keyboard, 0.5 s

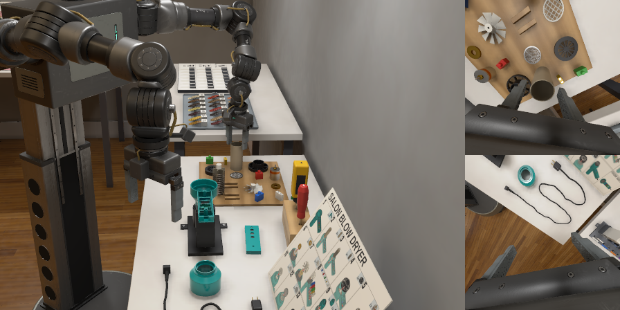R -144 550 922, 0 100 0, 80 0 -60, 110. L 35 788 1770, 0 100 0, -77 0 64, 62. Base. Camera 900, 1 43 90, 100 -2 0

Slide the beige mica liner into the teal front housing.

L> s1 x9
